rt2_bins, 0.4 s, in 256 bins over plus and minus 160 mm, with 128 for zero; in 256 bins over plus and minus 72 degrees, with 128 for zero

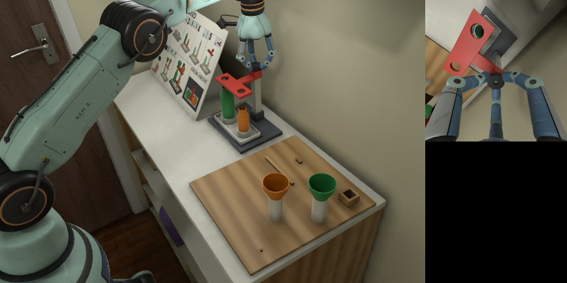R 617 171 206, 0 -1 -100, 98 17 0, 25, tips 0 -21 146, 17 11 146, -18 10 146. Base. Camera 116 -603 714, 31 70 -65, 87 -48 -11

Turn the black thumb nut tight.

0 128 128 128 128 128 60 237 128 128 128 128 128 128 128 128 128 128 128 128
